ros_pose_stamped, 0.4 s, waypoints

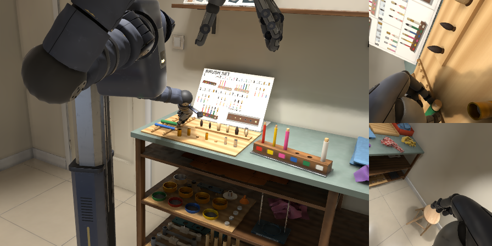R 316 -469 582, 0 0 -100, 100 0 0, 96, tips 15 -12 123, 21 106 124, 4 106 125, -13 107 122, -28 104 102. L 128 636 36, -45 22 -86, -44 -90 0, 6, tips 15 -31 124, 15 -61 126, 6 -44 72, -10 -40 63, -21 -39 57. Base. Camera 282 -1073 643, -7 94 -33, 100 9 3
right_pose: {position: {x: 0.3157, y: -0.4687, z: 0.5819}, orientation: {x: -0.708, y: -0.707, z: 0.000, w: 0.001}}
right_gripper: {position: 0.0960}
right_thumb: {thumb_x: 0.0149, thumb_y: -0.0120, thumb_z: 0.1231}
right_index: {index_x: 0.0211, index_y: 0.1056, index_z: 0.1242}
right_middle: {middle_x: 0.0039, middle_y: 0.1063, middle_z: 0.1253}
right_ring: {ring_x: -0.0126, ring_y: 0.1067, ring_z: 0.1216}
right_little: {little_x: -0.0282, little_y: 0.1043, little_z: 0.1022}
left_pose: {position: {x: 0.1276, y: 0.6356, z: 0.0365}, orientation: {x: -0.940, y: 0.221, z: 0.254, w: 0.058}}
left_gripper: {position: 0.0063}
left_thumb: {thumb_x: 0.0147, thumb_y: -0.0313, thumb_z: 0.1241}
left_index: {index_x: 0.0154, index_y: -0.0611, index_z: 0.1256}
left_middle: {middle_x: 0.0065, middle_y: -0.0441, middle_z: 0.0716}
left_ring: {ring_x: -0.0099, ring_y: -0.0398, ring_z: 0.0633}
left_little: {little_x: -0.0213, little_y: -0.0390, little_z: 0.0569}
base: {forward: 0.0000, left: 0.0000, turn_left: 0.000}

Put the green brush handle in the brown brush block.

right_pose: {position: {x: 0.3155, y: -0.4691, z: 0.5818}, orientation: {x: -0.708, y: -0.707, z: -0.001, w: 0.001}}
left_pose: {position: {x: 0.1272, y: 0.6344, z: 0.0721}, orientation: {x: -0.940, y: 0.221, z: 0.254, w: 0.058}}
left_gripper: {position: 0.0000}
left_thumb: {thumb_x: 0.0160, thumb_y: -0.0390, thumb_z: 0.1222}
left_index: {index_x: 0.0162, index_y: -0.0538, index_z: 0.1234}
left_middle: {middle_x: 0.0065, middle_y: -0.0442, middle_z: 0.0678}
left_ring: {ring_x: -0.0099, ring_y: -0.0399, ring_z: 0.0603}
left_little: {little_x: -0.0201, little_y: -0.0400, little_z: 0.0542}
